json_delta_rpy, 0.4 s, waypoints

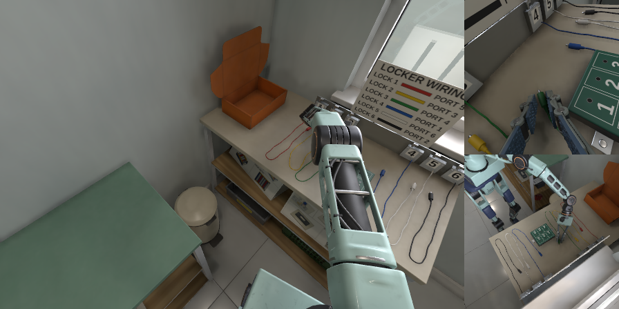R 758 22 803, 33 -64 -70, -89 -46 0, 21. Base. Camera -13 171 1539, 55 29 -78, 47 -88 0

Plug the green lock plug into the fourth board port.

{"arm": {"position": {"x": 0.3, "y": 0.0, "z": 0.0}, "grip": 0.00}, "base": {"forward": -0.1, "left": -0.1, "turn_left": 0.0}}
